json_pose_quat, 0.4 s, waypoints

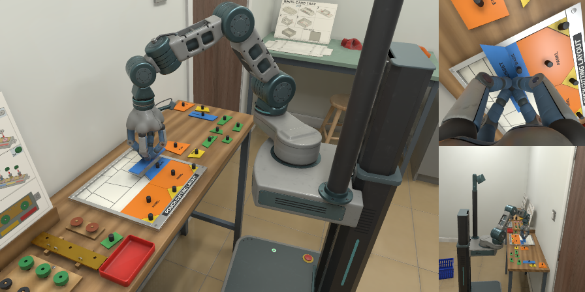R 495 149 64, 0 0 -100, -23 97 0, 6, tips 0 -13 156, 12 0 157, 0 13 157, -13 0 157. Base. Camera 66 929 634, 22 -82 -53, -96 -27 3
{"arm": {"position": [0.495, 0.149, 0.064], "rotation": [0.001, 0.118, -0.993, 0.002], "gripper": 0.006, "thumb": [0.000, -0.013, 0.156], "index": [0.012, 0.000, 0.157], "middle": [0.000, 0.013, 0.157], "ring": [-0.013, 0.000, 0.157]}, "base": [0.000, 0.000, 0.000]}

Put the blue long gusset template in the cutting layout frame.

{"arm": {"position": [0.495, 0.254, 0.060], "rotation": [-0.001, 0.118, -0.993, 0.000], "gripper": 0.000, "thumb": [0.000, 0.000, 0.149], "index": [-0.010, 0.000, 0.143], "middle": [0.000, -0.008, 0.144], "ring": [0.009, 0.000, 0.144]}}
